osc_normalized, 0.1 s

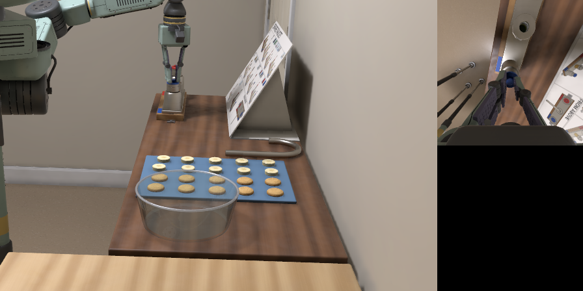R 729 138 128, 0 0 -100, 93 -37 0, 14. Base. Camera -300 -1388 558, 59 74 -33, 79 -61 5

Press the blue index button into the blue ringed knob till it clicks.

[0.000, 0.000, 0.000, 0.000, 0.000, 0.000, 0.82, 0.000, 0.000, 0.000]
